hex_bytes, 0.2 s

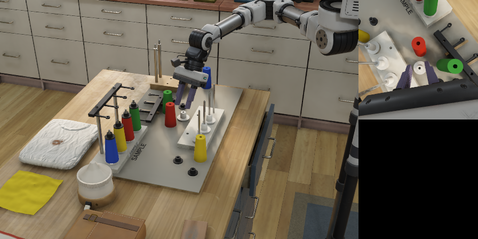R 3 824 1448, -28 89 -35, -79 0 62, 33. Base. Camera 897, -1 52 85, 100 1 0

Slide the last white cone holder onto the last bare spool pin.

7F8800811800800800B37800800800
